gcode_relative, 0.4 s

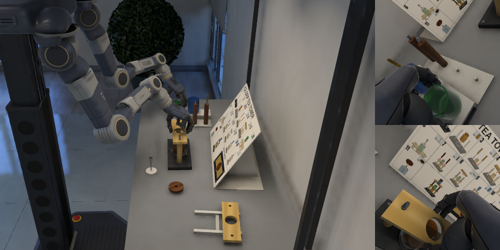R 449 66 128, 0 -2 -100, 100 0 0, 52, tips 15 13 124, 24 80 125, 6 80 125, -10 43 56, -22 42 51. L 445 415 69, 0 0 -100, -86 51 0, 68, tips 15 -5 124, 24 -88 125, 6 -88 125, -10 -40 66, -21 -39 59. Base. Camera 384 -1288 939, 6 86 -50, 100 -6 2

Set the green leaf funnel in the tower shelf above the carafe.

T1 G91 G1 X-0.2 Y0.1 Z-0.6 A0.0 B0.0 C0.0 S39.6
T1 M100 (thumb) -1.2 -30.4 6.0
T1 M100 (index) 1.0 14.1 2.0
T1 M100 (middle) 0.5 14.2 3.3
T2 G91 G1 X0.0 Y0.0 Z0.0 A0.0 B0.0 C0.0 S44.4
T2 M100 (thumb) 0.0 -12.4 0.0
T2 M100 (index) 0.0 13.2 0.0
T2 M100 (middle) 0.0 12.8 0.0
